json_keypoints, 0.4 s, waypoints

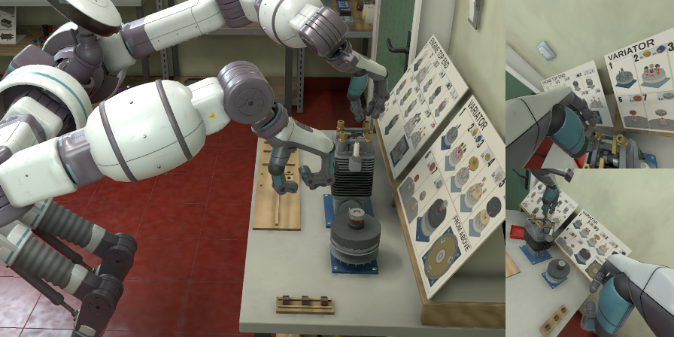R 719 -525 287, 0 0 -100, 94 34 0, 9, tips 24 37 133, 26 79 135, 9 54 93. L 877 -115 264, 4 2 -100, -82 -57 -5, 19, tips 21 -38 153, 34 -77 155, 9 -77 155. Base. Camera 686 -1513 896, -5 87 -49, 100 5 -1
{"right": {"points": [718.6, -524.4, 406.9, 705.0, -529.6, 286.9, 732.0, -519.9, 286.9], "thumb": [24.0, 37.5, 133.0], "index": [26.2, 78.8, 135.4], "middle": [8.8, 54.2, 92.7]}, "left": {"points": [872.6, -117.6, 383.7, 861.6, -125.7, 262.9, 893.0, -103.5, 264.7], "thumb": [21.4, -38.5, 153.0], "index": [33.9, -77.3, 154.8], "middle": [8.6, -77.5, 155.0]}, "base": [0.0, 0.0, 0.000]}

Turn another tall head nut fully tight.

{"right": {"points": [718.6, -524.8, 406.6, 704.9, -530.0, 286.6, 732.2, -520.2, 286.6], "thumb": [24.2, 37.5, 133.1], "index": [25.8, 78.8, 135.3], "middle": [8.8, 54.2, 92.3]}, "left": {"points": [872.3, -119.8, 362.3, 861.5, -126.6, 241.4, 893.0, -104.6, 243.5], "thumb": [21.5, -38.6, 153.5], "index": [34.3, -78.0, 155.0], "middle": [8.6, -77.6, 155.0]}, "base": [-0.1, 0.1, 0.000]}
